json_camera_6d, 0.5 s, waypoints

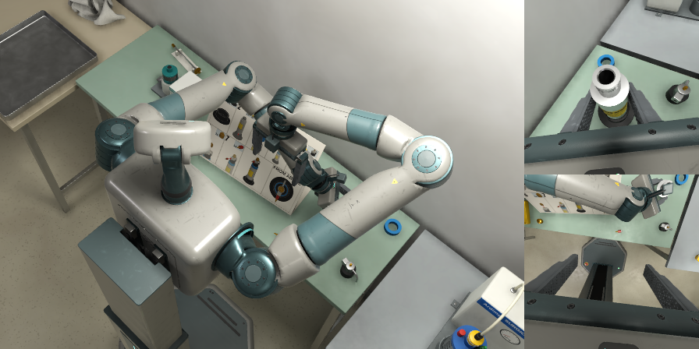R 38 -25 1522, -7 51 86, 74 60 -30, 128. L 300 111 1858, 64 47 61, -13 85 -51, 57. Base. Camera 1761, 7 -51 -86
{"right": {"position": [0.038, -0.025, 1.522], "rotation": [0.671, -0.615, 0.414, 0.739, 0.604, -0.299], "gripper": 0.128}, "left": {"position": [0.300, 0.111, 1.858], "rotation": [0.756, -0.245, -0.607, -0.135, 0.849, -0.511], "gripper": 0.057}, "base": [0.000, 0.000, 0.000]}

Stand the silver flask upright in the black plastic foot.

{"right": {"position": [0.038, -0.025, 1.522], "rotation": [0.671, -0.615, 0.414, 0.739, 0.604, -0.299], "gripper": 0.128}, "left": {"position": [0.300, 0.112, 1.858], "rotation": [0.757, -0.240, -0.607, -0.135, 0.852, -0.506], "gripper": 0.078}, "base": [0.000, 0.000, 0.000]}
